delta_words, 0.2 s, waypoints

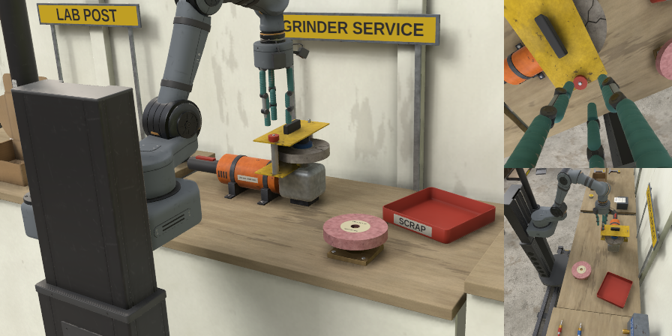R 33 482 1754, 0 100 0, 94 0 -33, 48. Camera 753, -2 33 94, 100 6 0

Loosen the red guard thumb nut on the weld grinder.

R left 5 down 3 away 5 cw 5
